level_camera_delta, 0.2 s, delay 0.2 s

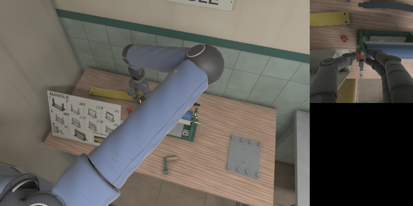R -101 1132 730, 2 100 -2, 95 -3 -31, 22, tips 0 -23 176, 15 21 178, -15 22 178. Base. Camera 2125, -2 85 53, 100 2 0

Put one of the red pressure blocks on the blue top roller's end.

R500504500500500500485t500507498i500495499m500495499 B500500500
